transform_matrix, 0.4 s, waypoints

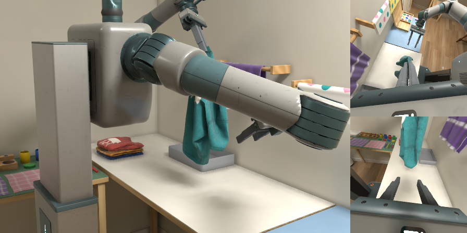R 463 -183 294, 6 81 -59, 100 -8 0, 60. L 480 88 577, 0 -58 -82, -90 -35 25, 4. Base. Camera -462 -1117 631, 54 81 -20, 83 -55 1
right matrix: 0.046 0.997 0.060 0.463 0.587 -0.076 0.806 -0.183 0.808 -0.002 -0.589 0.294; gripper: 0.060
left matrix: 0.431 -0.902 -0.004 0.480 -0.738 -0.350 -0.577 0.088 0.519 0.252 -0.817 0.577; gripper: 0.004
base: 0.000 0.000 0.000

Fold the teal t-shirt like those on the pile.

right matrix: 0.055 0.995 0.083 0.455 0.574 -0.100 0.813 -0.209 0.817 0.003 -0.577 0.300
left matrix: 0.196 -0.981 0.000 0.479 -0.798 -0.159 -0.582 0.081 0.570 0.114 -0.813 0.579; gripper: 0.005
